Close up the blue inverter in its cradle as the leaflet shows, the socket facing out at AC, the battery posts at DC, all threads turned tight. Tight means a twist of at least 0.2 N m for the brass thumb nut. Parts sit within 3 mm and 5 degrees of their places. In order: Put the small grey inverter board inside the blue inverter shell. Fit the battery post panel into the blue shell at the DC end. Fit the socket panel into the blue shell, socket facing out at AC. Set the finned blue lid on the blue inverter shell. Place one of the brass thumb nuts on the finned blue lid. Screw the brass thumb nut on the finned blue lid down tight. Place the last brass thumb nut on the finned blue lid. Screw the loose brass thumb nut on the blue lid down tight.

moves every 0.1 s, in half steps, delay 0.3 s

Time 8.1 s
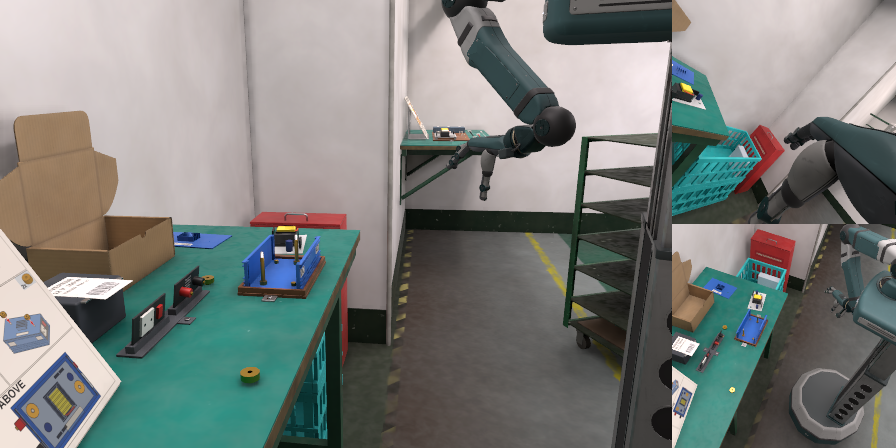C515 R578559546472588538455453576096t515488623i521606624m504606625e575463558

hold
B501500497
B504500490
B508500479
B512500468
B516499458
B519499450
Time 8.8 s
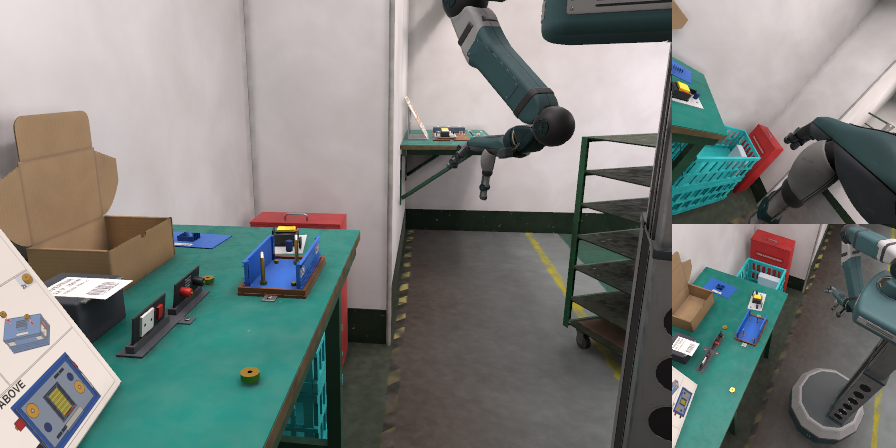C515 R578559547473588539456452576096t515488623i521606624m504606625e575463559

R501500501 B522499443
R501500501 B525499436
B527498429
B528498424
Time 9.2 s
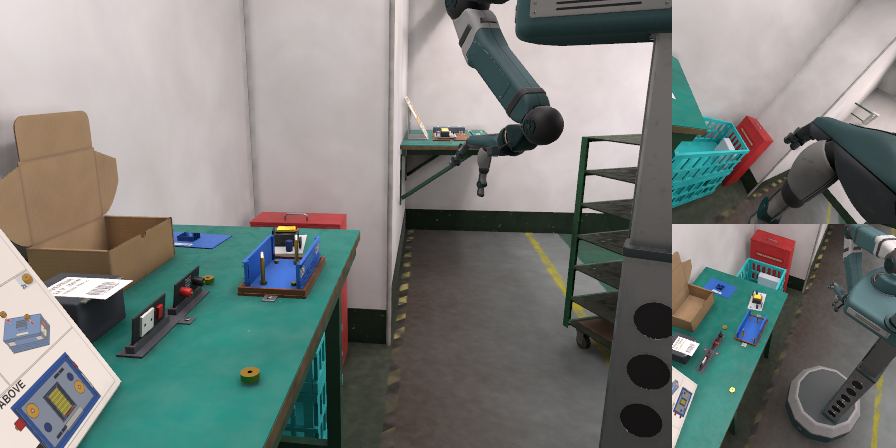C515 R581559558478588542467453582096t515488623i521606624m504606625e579463569

B529498423
B530498422
B531498420
B530498422
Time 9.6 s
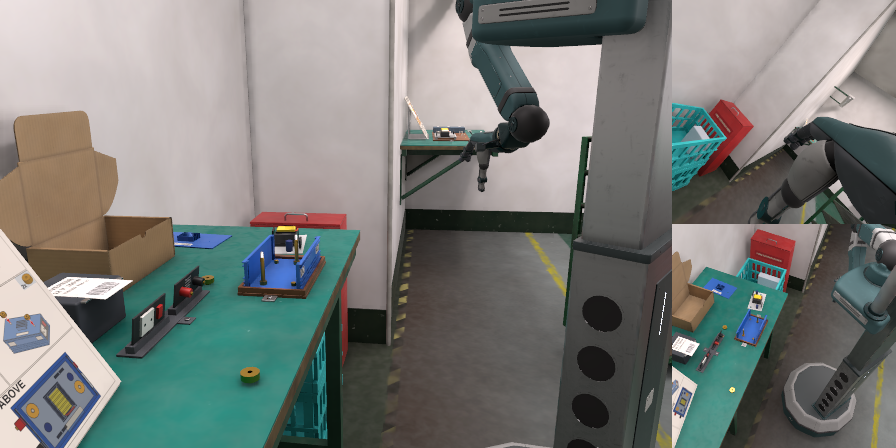C515 R588559573488588546486453587096t515488623i521606624m504606625e589463584

B529498424
B527498428
B525498435
B523498442
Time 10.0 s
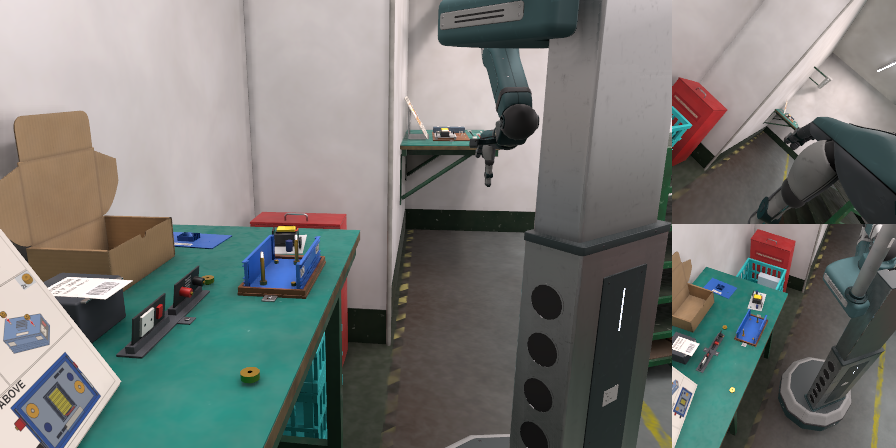C515 R600559588499588547507453588096t515488623i521606624m504606625e603463599

B520499450
B516499458
B512499467
B509499476
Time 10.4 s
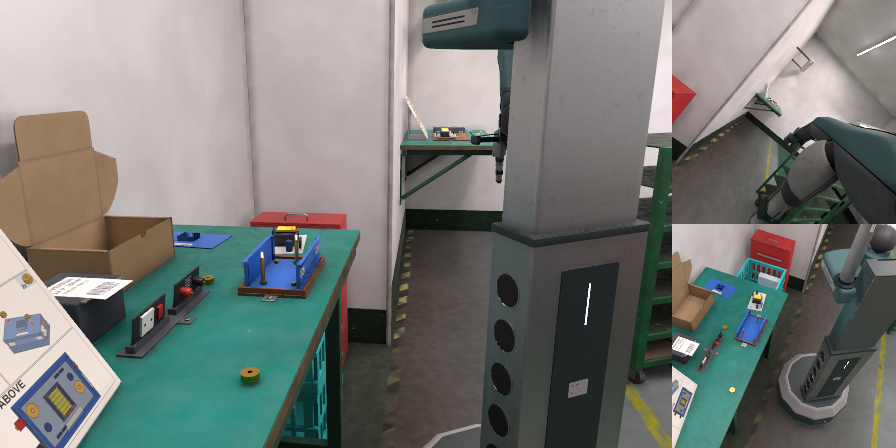C515 R612559598509588547524453585096t515488623i521606624m504606625e617463608

B505499487
R497500500
R499500499
hold
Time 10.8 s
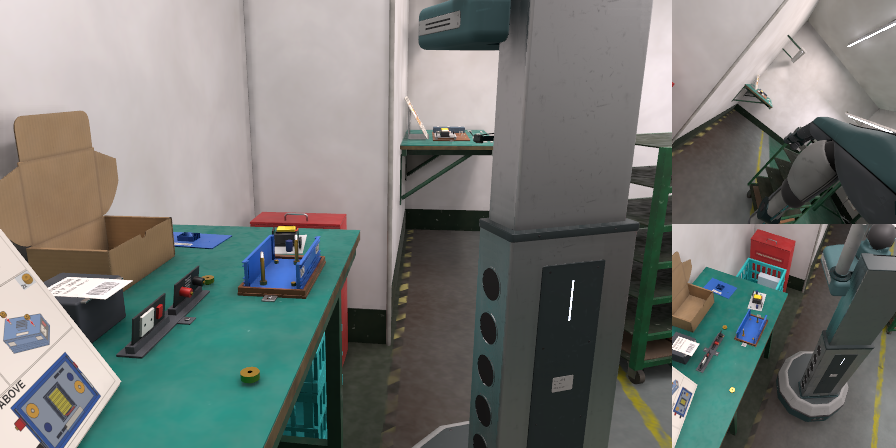C515 R618559602513588546531453582096t515488623i521606624m504606625e625463612

hold
hold
R487496507499494499500t500510501i500490501m500489500 B500500500
R471492513499486499500t500512501i500488501m500488500
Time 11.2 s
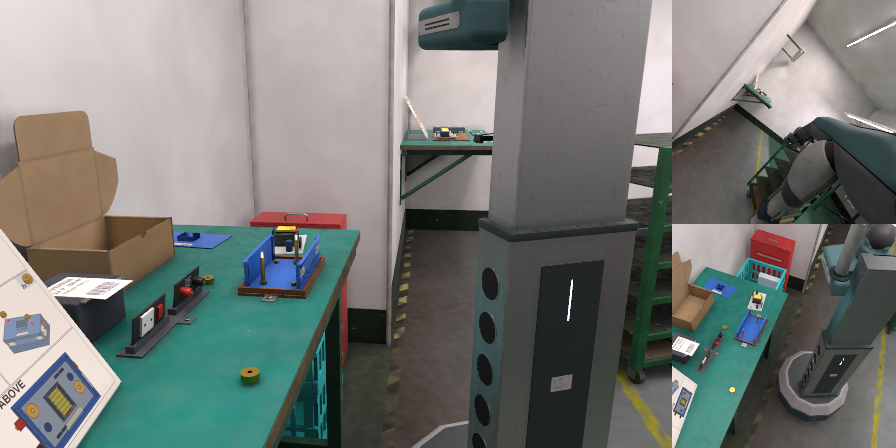C515 R618559602513588546531453582096t515488623i521606624m504606625e626463612

R457486522497480500500t500513501i500487500m500488500
R446484527496474498500t500506500i500497500m500499500
R434482532494470497500t500510501i500494501m500496500
R426478535494468497500t500504500i500496500m500495500
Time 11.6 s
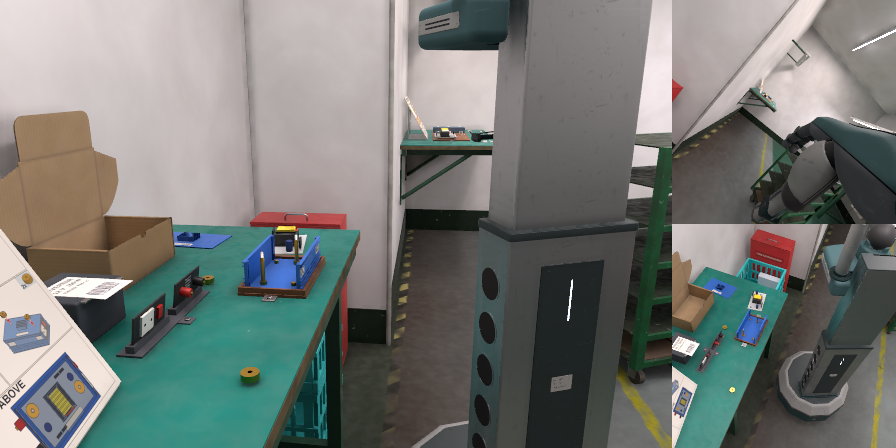C515 R614558604510588546525453585082t515498624i521595626m504596625e622461614

R420476535494466497500t500503500m500495500
R416476533496466496500t500498500i500502500m500499500
R413476525497466497500t500513499i500493500m500495499
R410476519496468498500t500499500i500499500m500499500
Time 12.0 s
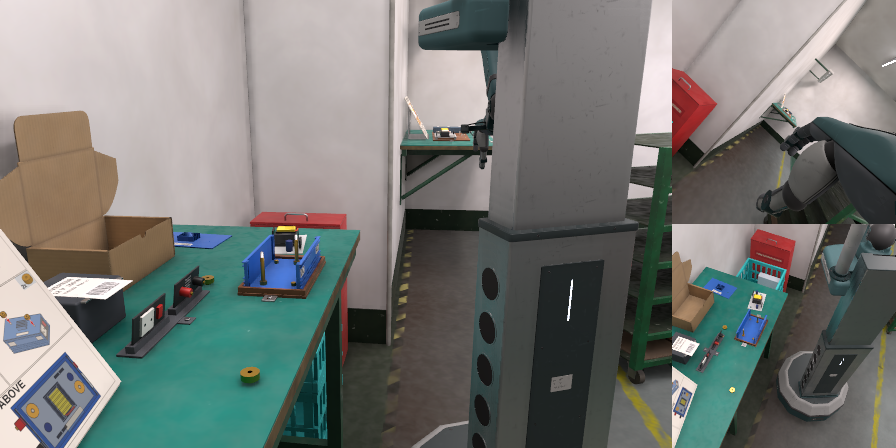C515 R599554611502590544504456590068t515506625i521588626m504591625e606452618

R405476513494466497500t500508500i500493500m500497500
R402478507496466496500t500494500i500503500m500500501
R402478502496466496500
R402478496496468496500
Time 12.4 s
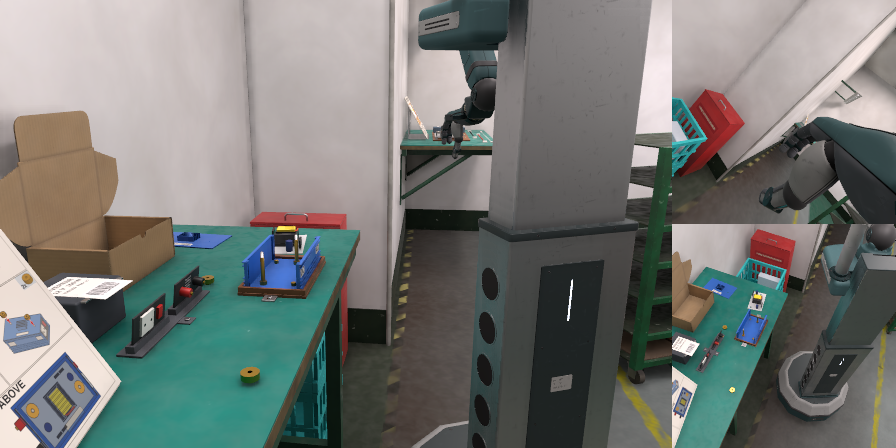C515 R580549616494591540480459589061t515511625i521585626m504588625e586439618

R401476492496468496500
R401478486497468497500
R403478479499468496500
R405478472499470496500
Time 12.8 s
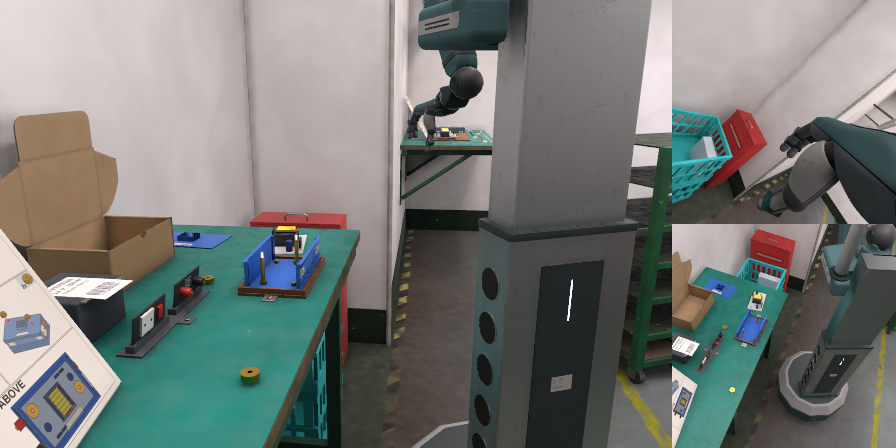C515 R559544616489593535457463583065t515507625i521587626m504587626e567426611

R406478465497470494500
R408480458497470494500
R409480454499470496500
R411480452499472496500
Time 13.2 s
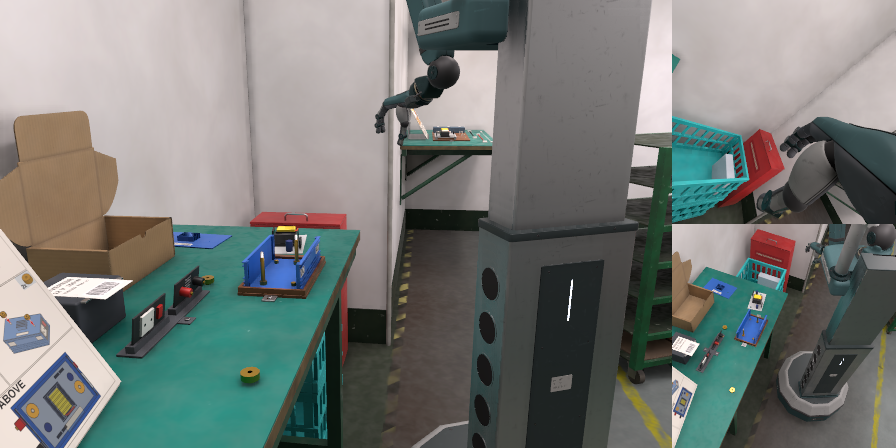C515 R538539611485594531438467571066t515507625i521587626m504587626e553416599

R414480450499472496500
R417480444499472496500
R420480439499472496500
R422480433499472496500
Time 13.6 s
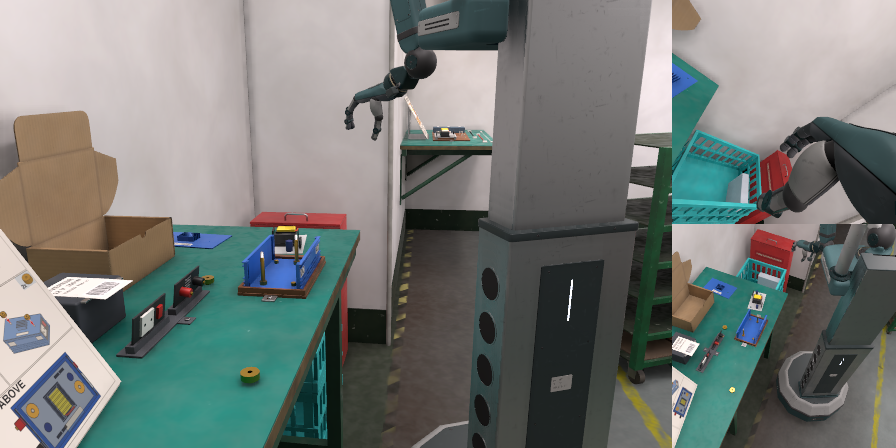C515 R519535601482595526422470555066t515507625i521587626m504587626e543407586

R428480427500472497500
R434480422500472497500
R438482421499474496500
R440482419499474496500
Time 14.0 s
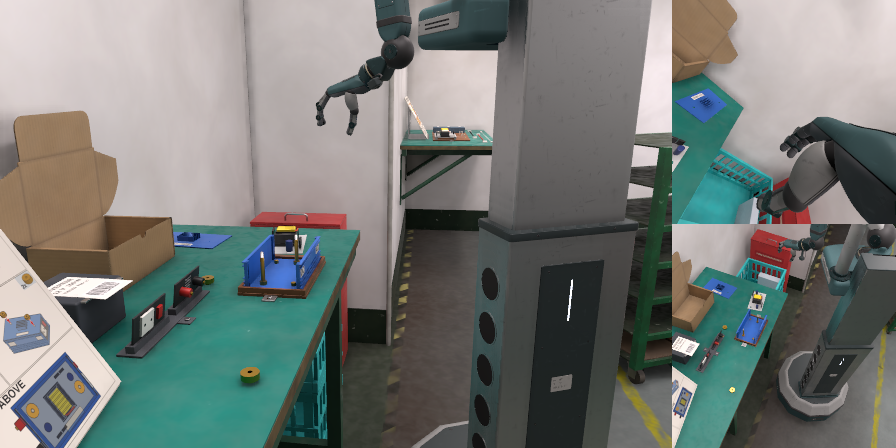C515 R502531588481596522411473538066t515507625i521587626m504587626e537400572

R440482416500474497500
R441484418502474496500
R447484426502478496500
R455486435500482497500
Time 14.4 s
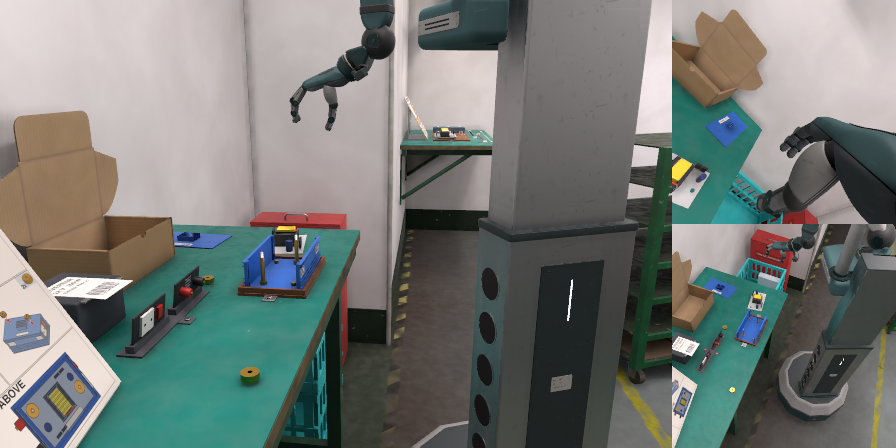C515 R489527571480596519405476519066t515507625i521587626m504587626e534395559

R466488450499486499500
R477492464500490500500
R486496480500494500500
hold
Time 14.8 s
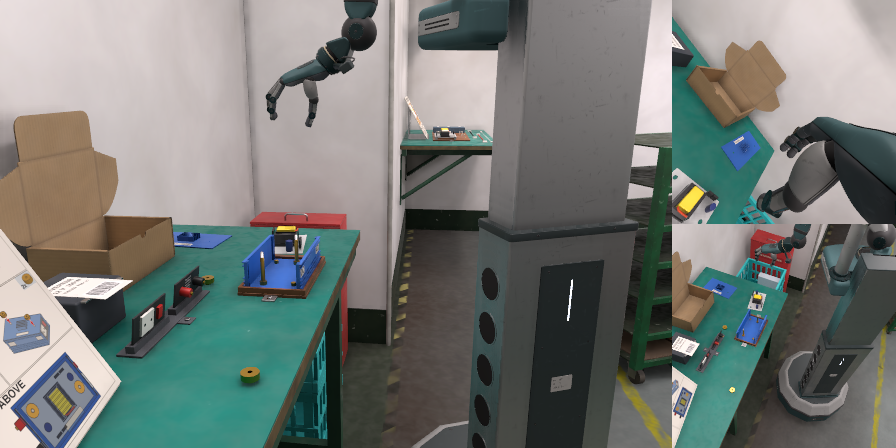C515 R478524556480597517402479504066t515507625i521587626m504587626e533392548

hold
hold
R501502499
R501510499e500510500
R500520500e500520500
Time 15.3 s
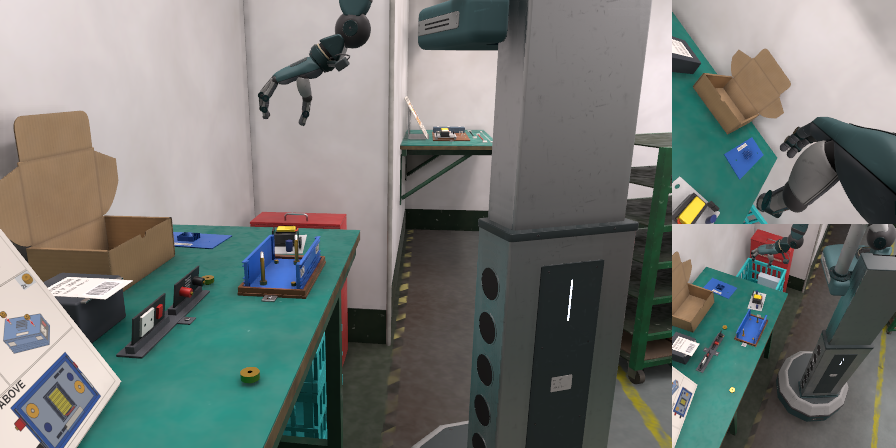C515 R476523553480597516402479500066t515507625i521587626m504587626e533391545

R500530500e503530500
R500538500e503538500
R501546501e499546501
R501554501e493552501
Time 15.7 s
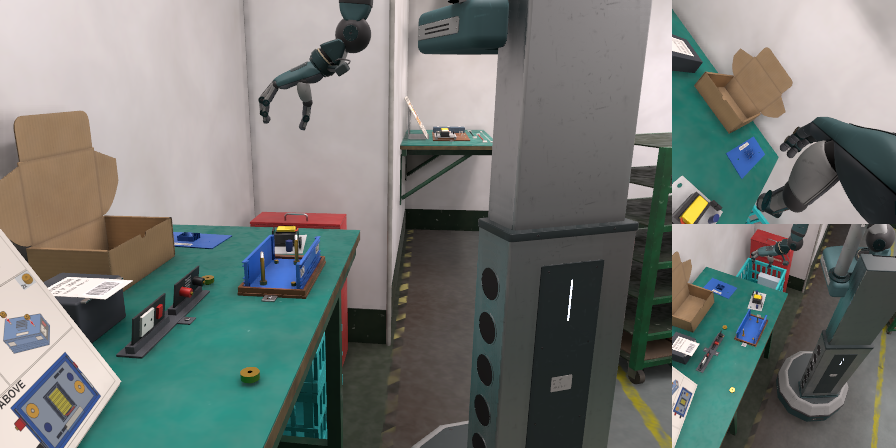C515 R476526553480597516402479500066t515507625i521587626m504587626e533394545

R500552500e493550501
R500542500e497542500
R500536500e500538500
R500538500e500540500
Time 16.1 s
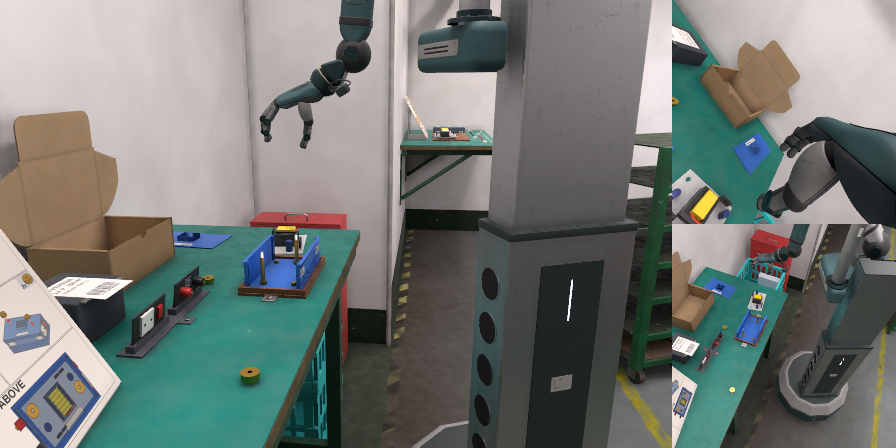C515 R476537553480597516402479500066t515507625i521587626m504587626e532404545

R500538500e501538499
R500540500e500540500
R500538500e500538500
R501536501e500538500
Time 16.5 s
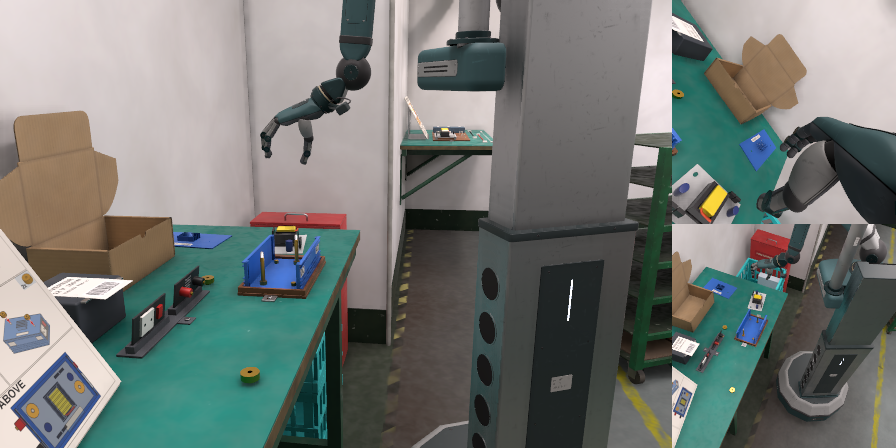C515 R476546553480597516402479500066t515507625i521587626m504587626e532413545

R501536501e503536500
R500542500e500542500
R500540500e501540499
R500540500e500540500
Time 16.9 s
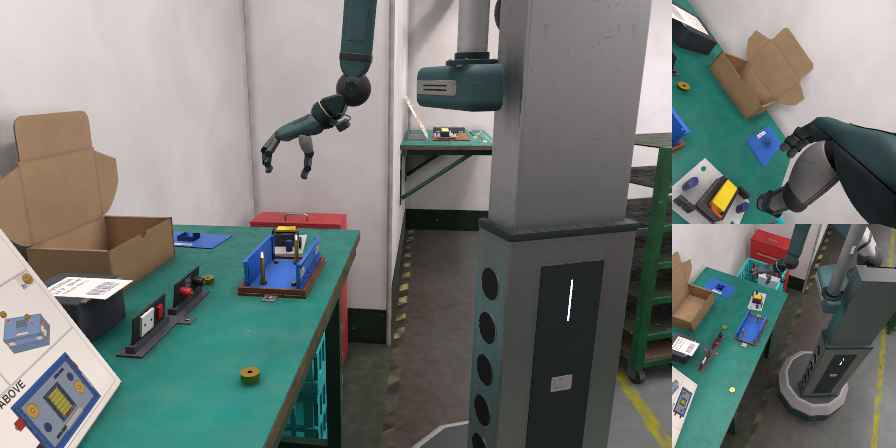C515 R476554553480597516402479500066t515507625i521587626m504587626e532421545

R500540500e500540500
R500540500e500540500
R500540500e500540500
R501538499e500540500
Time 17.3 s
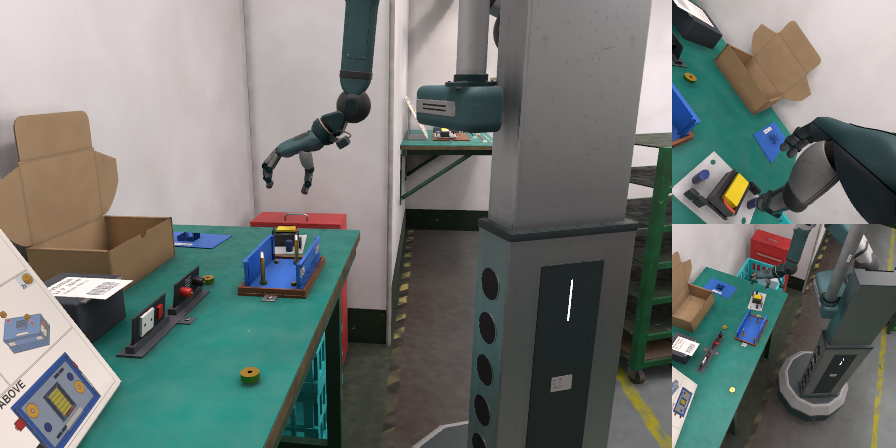C515 R476564553480597516402479500066t515507625i521587626m504587626e532430545

R500538500e501538499
R501534501e504536499
R501528501e510530499
R500518500e507520499
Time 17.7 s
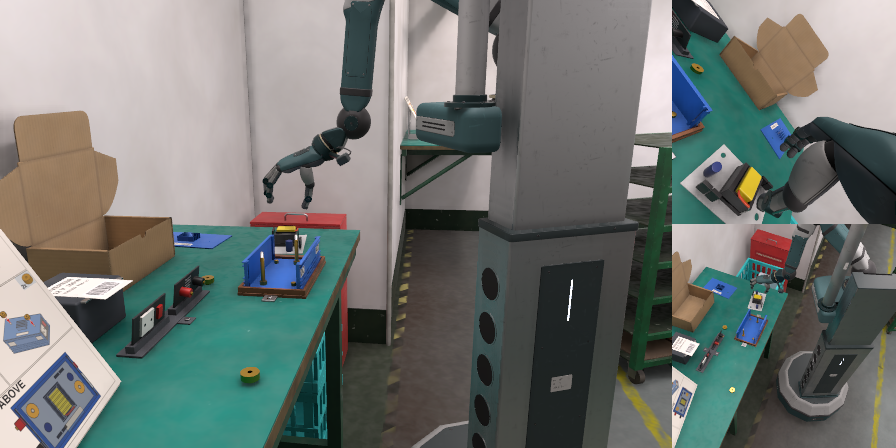C515 R476572553480597516402479500066t515507625i521587626m504587626e532439545

hold
hold
hold
hold
